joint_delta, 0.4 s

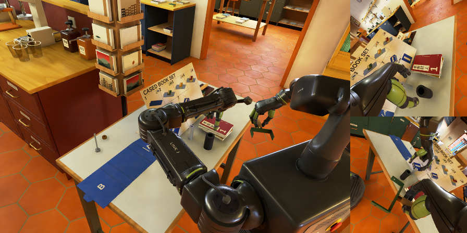R joints 89 79 -81 118 108 -64 -24, 398 -265 162, 0 0 -100, 49 87 0, 15, tips 16 30 124, 23 60 125, 6 61 124, -10 43 56, -22 41 51. L joints 92 11 -86 98 58 -82 73, 488 -74 156, 0 0 -100, -97 26 0, 66, tips 15 -7 125, 24 -87 126, 7 -87 125, -10 -40 66, -22 -39 60. Torso joints 378. Base. Camera -142 446 778, 71 -37 -61, -41 -91 7

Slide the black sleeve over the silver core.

R500500500500500500500486t502529488i498484493m499487494r500500500l501499501 L474491482498470514513501t500500500i499500500m500500500r500500500l500501500 B500500500
